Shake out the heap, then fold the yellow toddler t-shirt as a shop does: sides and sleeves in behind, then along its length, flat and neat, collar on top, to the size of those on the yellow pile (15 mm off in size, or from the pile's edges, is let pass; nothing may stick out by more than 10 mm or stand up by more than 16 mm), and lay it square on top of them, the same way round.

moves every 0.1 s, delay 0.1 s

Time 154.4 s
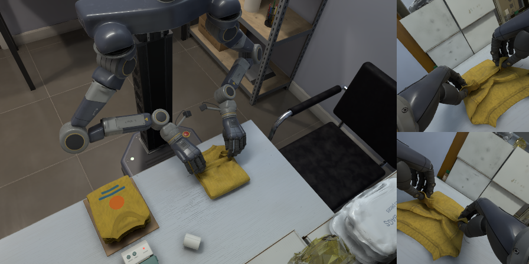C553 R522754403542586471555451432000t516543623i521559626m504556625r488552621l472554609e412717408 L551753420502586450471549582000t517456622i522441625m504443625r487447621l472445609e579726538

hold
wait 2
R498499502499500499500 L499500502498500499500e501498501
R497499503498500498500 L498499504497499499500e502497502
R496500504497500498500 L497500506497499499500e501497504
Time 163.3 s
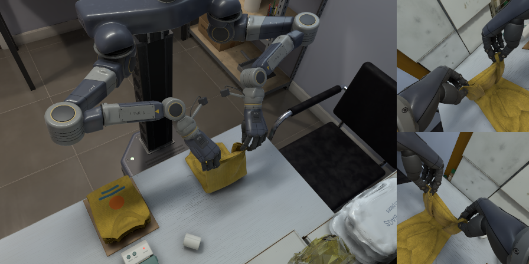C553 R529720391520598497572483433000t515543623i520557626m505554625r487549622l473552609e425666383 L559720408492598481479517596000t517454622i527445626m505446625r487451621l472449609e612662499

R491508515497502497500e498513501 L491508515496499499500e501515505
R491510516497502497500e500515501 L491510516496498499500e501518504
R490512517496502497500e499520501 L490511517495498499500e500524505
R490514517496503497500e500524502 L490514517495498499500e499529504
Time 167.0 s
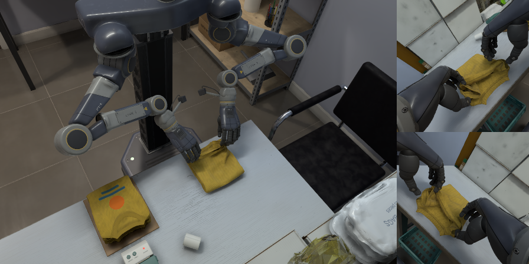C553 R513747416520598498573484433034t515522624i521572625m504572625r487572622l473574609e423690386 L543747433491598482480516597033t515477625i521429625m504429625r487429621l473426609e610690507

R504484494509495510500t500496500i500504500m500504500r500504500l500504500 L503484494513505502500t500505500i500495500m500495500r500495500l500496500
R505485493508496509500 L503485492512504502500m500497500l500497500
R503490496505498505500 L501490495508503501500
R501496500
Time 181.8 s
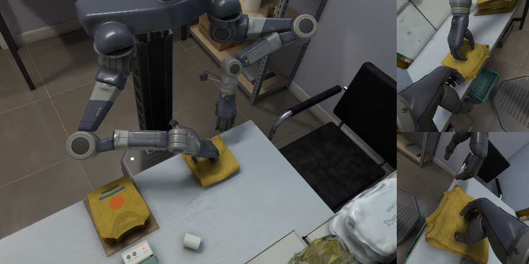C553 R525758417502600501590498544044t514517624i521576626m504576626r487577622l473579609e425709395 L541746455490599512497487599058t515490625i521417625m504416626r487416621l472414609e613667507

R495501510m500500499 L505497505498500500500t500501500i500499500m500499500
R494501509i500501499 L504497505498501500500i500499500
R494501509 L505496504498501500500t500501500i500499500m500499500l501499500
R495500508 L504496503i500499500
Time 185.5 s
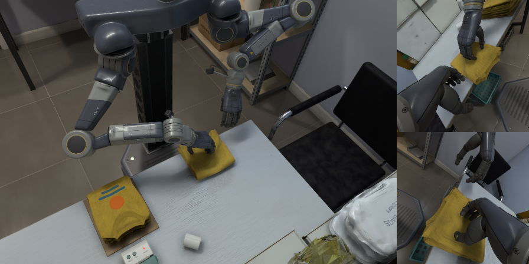C553 R521753424501600501590499543044t515517624i522576625m504577625r487577622l473579609e422709395 L545743458490599507498493600061t515491625i521415625m504415625r487414621l472412609e611660521

R498486500501509500500
R497488499501512500500t500498500i500502500m500502500r500503500l500503500
R495489498501514500500
R494490498501514501500t501497500i500503500m500503500r500503500l500503500
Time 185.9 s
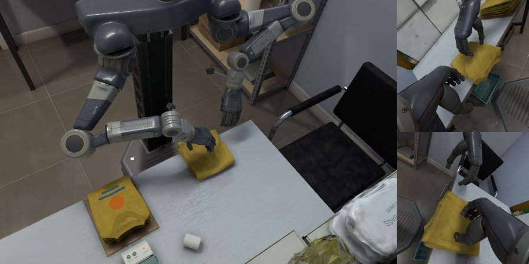C553 R520747424501600503595498531047t514516624i521578625m504578625r487579622l472581609e421708395 L545743458490599507498493600062t515491625i521415625m504415625r487414621l472412609e611660521

R492491497502514501500
R491492496502515500500t500497500i500503500m500503500r500503500l500502500
R490493496501514500500e489501507
R489494496501513501500t500497500i500503500m500503500r500502500l500502500
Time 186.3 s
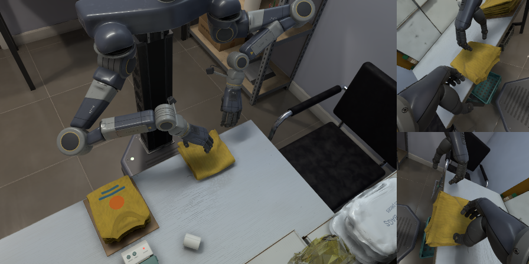C553 R517743422501600505600498509053t515513624i521581625m504581625r487582622l472584609e417710399 L545743458490599507498493600062t515491625i521415625m504415625r487414621l472412609e611660521

R488496495501513501500
R488497496501512500500t500497500i500502500m500502500r500502500l500502500
R488498496501511501500
R489499496501510501500i500502500m500502500r500502500l500502500
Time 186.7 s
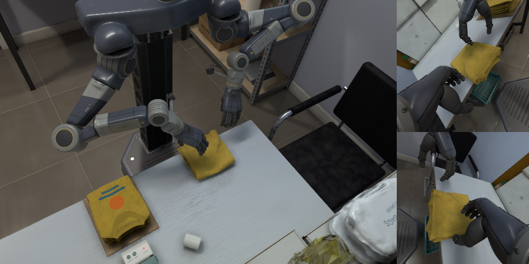C553 R512741420502600506599499489059t515510624i521584625m504584625r487584622l472587609e412711403 L545743458490599507498493600062t515491625i521415625m504415625r487414621l472412609e611660521

R491499497501508500500
R494499497500505500500
R497500499
hold
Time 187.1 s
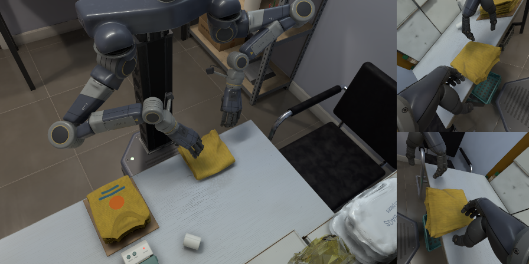C553 R509740418502600507597500477062t515509624i521586625m504586625r487586622l472589609e408712406 L545743458490599507498493600062t515491625i521415625m504415625r487414621l472412609e611660521

R499500501500500500500
hold
hold
B497500500
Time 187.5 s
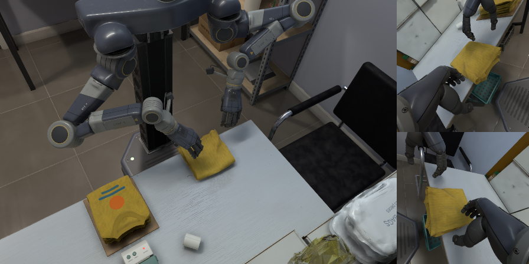C553 R508741418502600507597500476062t515509624i521586625m504586625r487586622l472589609e408712407 L545743458490599507498493600062t515491625i521415625m504415625r487414621l472412609e611660521

B489500500
B476500500
B463500500
B452500499
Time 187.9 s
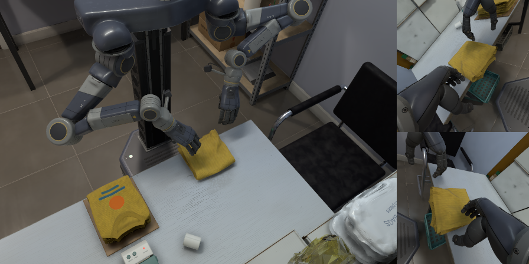C553 R506741421501600508597500477062t515509624i521586625m504586625r487586622l472589609e405712411 L543743461489599507498493600062t515491625i521415625m504415625r487414621l472412609e609660526

B444500499
B440500499
B439500499
B441500499
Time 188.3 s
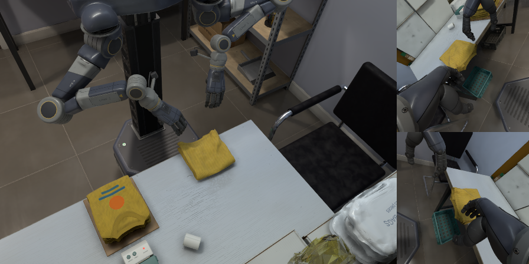C553 R491741446502600507597500476062t515509624i521586625m504586625r487586622l472589609e392712432 L528743486490599507498493600062t515491625i521415625m504415625r487414621l472412609e596660546

B447500500
B455500500
B465500500
B477500499
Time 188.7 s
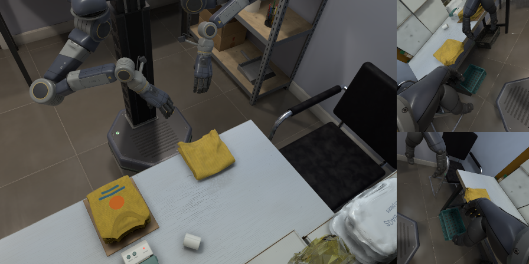C553 R480740464502600507597500476062t515509624i521586625m504586625r487586622l472589609e380712452 L518743503490599506498493600062t515491625i521415625m504415625r487414621l472412609e584660566

B491500500
L501501498
hold
hold
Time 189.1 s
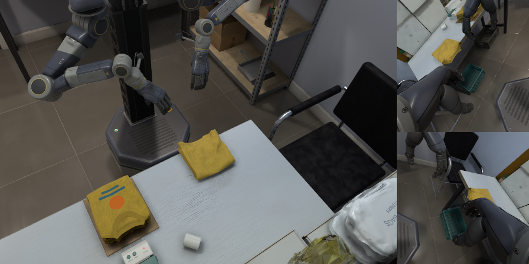C553 R478741468502600507597500476062t515509624i521586625m504586625r487586622l472589609e377712457 L515743508490599507499493600062t515491625i521415625m504415625r487414621l472412609e581660571

hold
hold
R500501499499501498500t500499500 L500501498498499500500t500501500
R502503496498503497500r500501500 L502502493496499499500i500499500m500499500r500499500l500499500
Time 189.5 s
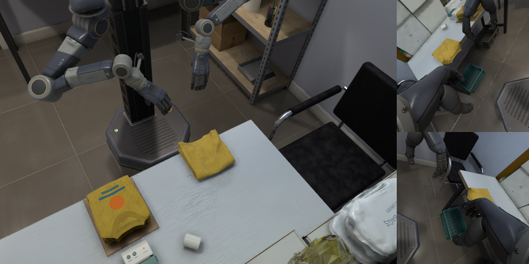C553 R478741468502600507597500476062t515509624i521586625m504586625r487586622l472589609e377712457 L515743508490599506498494600062t515491625i521415625m504415625r487414621l472412609e581660571

R503503495497504496500t500499500 L502503491495499499500
R503503496497504495500t500499500i500501500m500501500r500501500l500501500 L502503491494498499500t500501500i500499500m500499500r500499500
R504504496497504494500t500499500 L503503490492498499500i500499500m500499500
R504504495496504493500t500498500i500502500m500502500r500502500 L502503489492498499500t500502500i500498500m500498500r500498500l500499500
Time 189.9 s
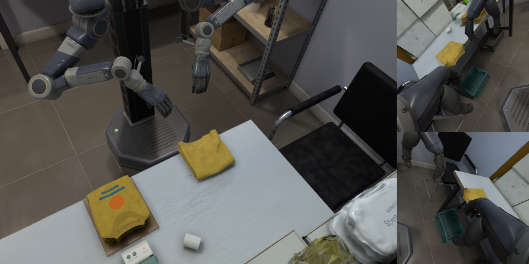C553 R480742466509600503595492471064t515507624i521586625m504586625r487587622l472590609e375714461 L516744503491600498496502600063t515492625i521414625m504414625r487413621l472411609e581668573

R504504494496505493500 L502504487492498499500
R505505493496505493500t500498500l501501500 L503505486491498499500t500502500
R505506492495506492500 L504505485490497498500i500499500m500499500
R505506493495506491500t500498500i500502500m500502500r500501500l500502499 L504505485490497498500t500502500i500499500m500499500r501499500l500498499
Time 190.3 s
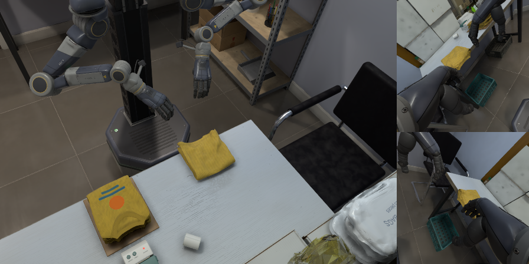C553 R482745462520598496591480464067t515506624i521588625m504588625r487588622l473589609e372718469 L518746497493599484493515599067t515494625i521412625m504412625r487412621l472411609e579679579

R506507493495506491500t500499500 L503505484489497499500i500499500m500499500
R506507492495507491500t500498500r500502500l499503499 L504506483489497499500t500502500i500498500m500498500r500498500l500497499e487529512
R506507492494507491500t500499500e499509523 L504506483489497498500e486529511
R506507491494507491500t500498500i500502500m500502500r500502500l499505498e499506518 L504506482488497498500t500502500i500498500m500498500r500498500l500496498
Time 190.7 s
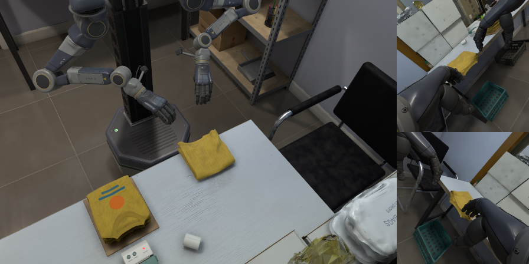C553 R486747458532593486583465457070t515504624i521589625m504589625r487590622l473589609e370723481 L520749488497595468489531594070t515496625i521410626m504410625r488410621l473410609e574693584

R506507492495507491500e501507519 L504506482488497499500l500498499
R506507492495507491500t500498500r500502500e503509522 L504506482489497499500i500498500m500498500r500498500l500498499
R507507492494507491500e505510523 L504506483489497498500i500499500m500499500
R506506493495506491500e506509520 L503505484489498498500
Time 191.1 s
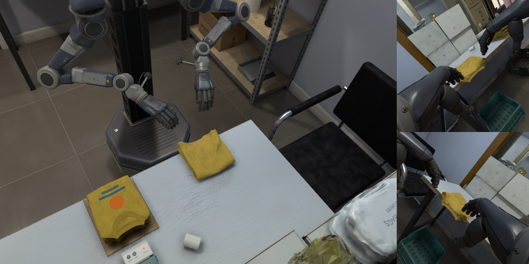C553 R489751454543587474572450452074t515502624i521591625m504591625r487592622l473590609e370727490 L522752479501588452486547587074t515497625i521408626m504408625r488408621l473410609e566706589

R503504496497503495500e501502502 L501503491493499499500
Re497494482
Re495489472 L500500500
Re496487469
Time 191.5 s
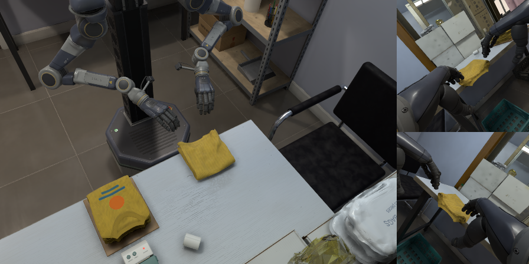C553 R491752452547583469567444452074t515502624i521591625m504591625r487592622l473590609e371727491 L523753476502584445485555582074t515498625i521408626m504408625r487407621l473410609e559714592

Re498486468
Re500484466
Re502482465
Re505481464
